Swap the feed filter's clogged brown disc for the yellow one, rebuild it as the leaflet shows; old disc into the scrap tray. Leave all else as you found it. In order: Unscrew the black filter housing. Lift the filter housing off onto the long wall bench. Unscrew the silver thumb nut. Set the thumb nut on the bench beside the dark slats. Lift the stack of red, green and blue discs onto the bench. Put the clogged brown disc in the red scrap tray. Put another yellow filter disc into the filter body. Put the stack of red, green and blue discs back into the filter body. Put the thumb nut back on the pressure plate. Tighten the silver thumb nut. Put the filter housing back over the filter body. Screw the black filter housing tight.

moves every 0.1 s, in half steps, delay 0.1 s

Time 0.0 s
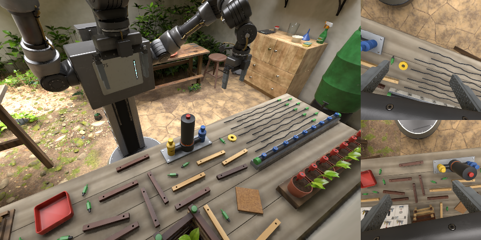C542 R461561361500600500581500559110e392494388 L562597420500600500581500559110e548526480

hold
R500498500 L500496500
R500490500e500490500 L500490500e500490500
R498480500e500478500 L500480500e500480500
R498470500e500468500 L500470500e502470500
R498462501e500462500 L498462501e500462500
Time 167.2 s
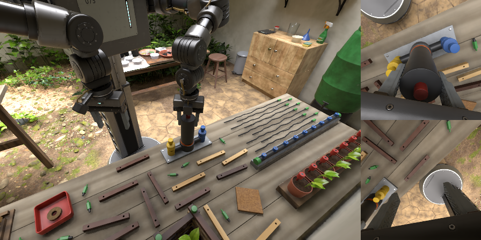C542 R444599351500600500400500505080e402504315 L509618374500600500599500487057e531524425

L498500500500594500500e495474495
L498500500500616500500
L498500500500620500500e486466491
L498500500500620500500
L498500500500620500500
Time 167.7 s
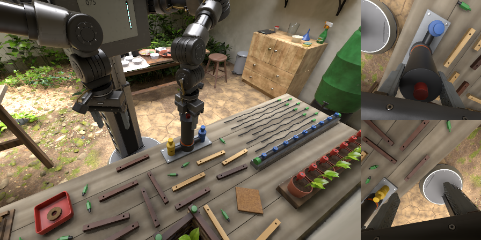C542 R444599351500600500400500505080e402504315 L509618374500600500559500420057e529518423

L498500500500618500500
L498500501500618500500
L498500501500618500500e493486496
L498500501500620500500e498494500
L498500501500620500500e500500500
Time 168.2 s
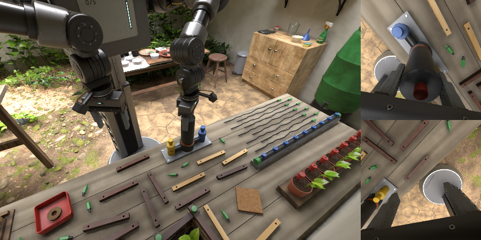C542 R444599351500600500400500505080e402504315 L509618374500600500454500411057e526512421

L498500501500620500500e500500500
L498500501500620500500e500500500
L500500502500620500500e505504503
L500500502500620500500e505504503
L500500502500620500500e500500500
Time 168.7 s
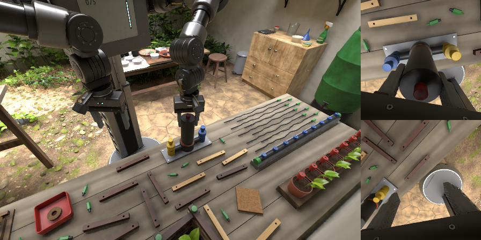C542 R444599351500600500400500505080e402504315 L509618374500600500400500502057e526512421

L500500502500620500500e500500500
L500500502500620500500e503500503
L500500502500618500500e503498503
L500500502500620500500e503498503
L500500500500620500500
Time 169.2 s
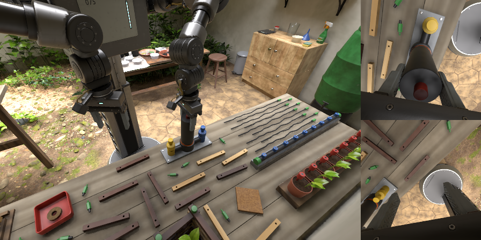C542 R444599351500600500400500505080e402504315 L508619374500600500458500591057e526512421

L500500500500610500500
L500498500500570500500
L500498500500526500514
L500498500500504500509
hold
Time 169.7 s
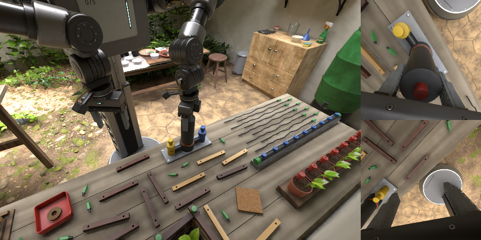C542 R444599351500600500400500505080e402504315 L508619374500600500533500595057e524509420

hold
L500500500500490500500
L500500500500450500500
L502500500500406500500
L501500502500384500500
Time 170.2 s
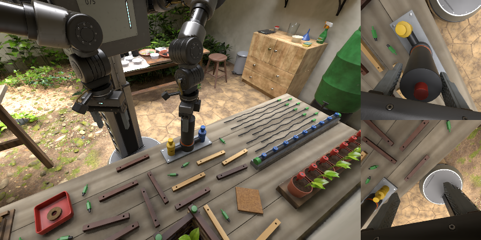C542 R444599351500600500400500505080e402504315 L508618374500600500518500598066e525510420

L500502502500380500500
L500500500500380500500
L500500498500382500500
L500500500500380500500
L500500502500380500500
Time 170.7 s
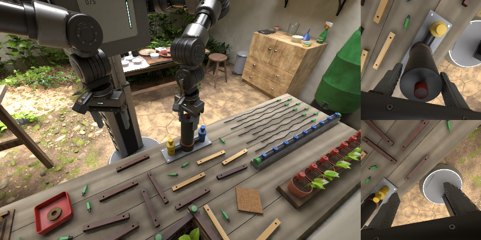C542 R444599351500600500400500505080e402504315 L509618374500600500421500561066e529519423

L500500500500380500500
L500500500500380500500e505520503
L498500501500382500500e502504500
L498500500500382500500e500498500
L500500500500380500500e502502499
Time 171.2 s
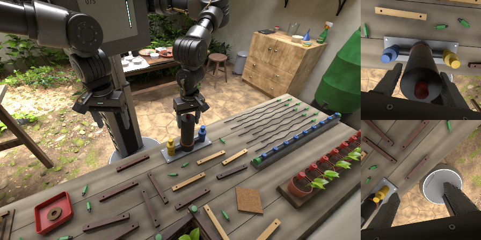C542 R444599351500600500400500505080e402504315 L509618374500600500410500455066e532525425

L500498500500380500500e500496498
L500500500500382500500e500502498
L500500500500380500500e500502498
L500502502502382500500e497496497
L500498500500380500500e501496496
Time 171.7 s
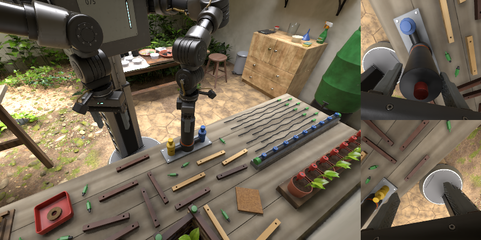C542 R444599351500600500400500505080e402505315 L508619374500600500501500400066e532525425

L498498500500380500500e500498498
L500500502500380500500e500500502
L500500500500382500500e498498500
L500500500500390500500e498500500
L500500500500430500500
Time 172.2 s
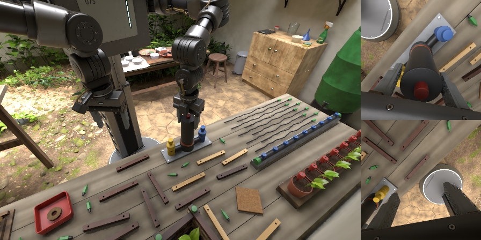C542 R444599351500600500400500505080e402505315 L508619374500600500590500457066e531524425

hold
hold
hold
L500498500500500500460
L500498500500500500460
L500500500500500500460
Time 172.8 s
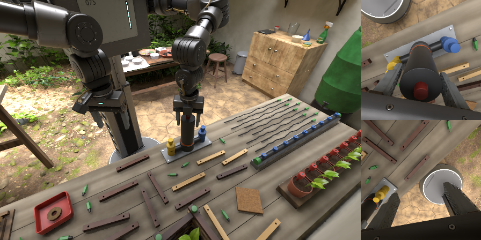C542 R444599351500600500400500505080e402505315 L509619374500600500599499487066e531525425

L500500502500500500460
L500500502500508500490
L500500502500546500490
L500500502500586500490e495476495
L500500502500604500500
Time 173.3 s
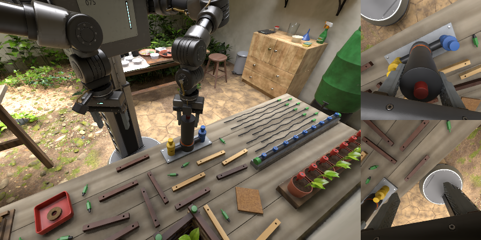C542 R444599351500600500400500505080e402505315 L509618374500600500596500473057e531524425

L500502502500606500500
L500500502500608500500
L500500502500610500500e484472490
L500500500500608500500
L500500500500608500500
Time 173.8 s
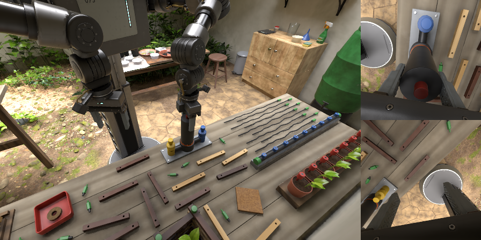C542 R444599351500600500400500505080e402504315 L508619374500600500530500405057e529517423

L500500500500608498500
L500500500500606498500e489488493
L500500500500606498500e497502497
L500500500500608498500
L500500500498608500500e495494497
